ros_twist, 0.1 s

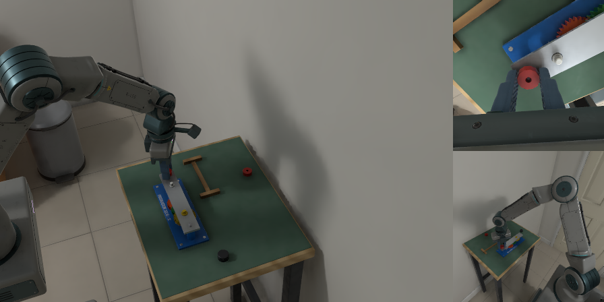R 531 48 70, 1 0 -100, -43 -90 0, 25. Base. Camera 333 -948 1014, 26 70 -66, 93 -37 -2

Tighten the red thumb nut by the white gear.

twist: {linear: {x: 0.000, y: 0.000, z: 0.000}, angular: {x: 0.00, y: 0.00, z: -2.10}}
gripper: {position: 0.000}
cmd_vel: {linear: {x: 0.000, y: 0.000}, angular: {z: 0.00}}
